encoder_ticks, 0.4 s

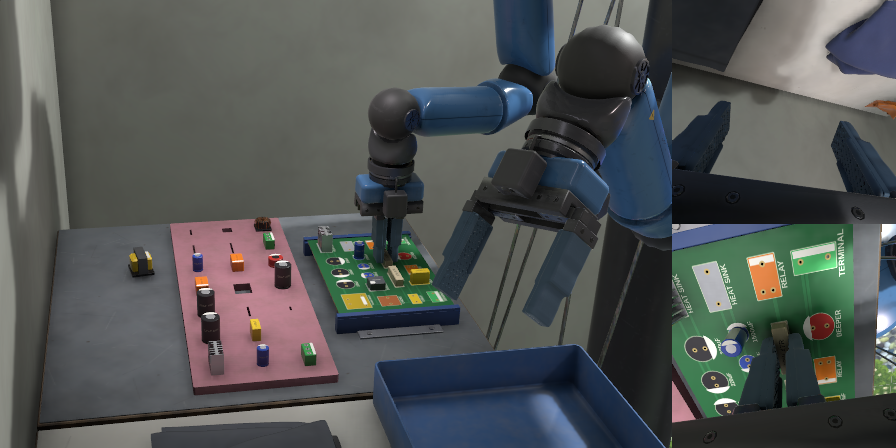R joints -9 -23 122 0 -99 -59, 290 -182 42, 0 0 -100, -93 37 0, 11. L joints 17 20 118 0 -94 -17, 606 379 315, 65 20 -73, -7 98 20, 94. Torso joints 735. Base. Camera 1129 908 700, -52 -75 -41, -83 55 3
1942,1787,3437,2046,921,1377,11,2245,2272,3386,2050,974,1850,94,735,0,0,2048

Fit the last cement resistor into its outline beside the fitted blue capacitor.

1941,1787,3439,2046,919,1378,26,2246,2272,3387,2050,974,1850,94,735,0,0,2048
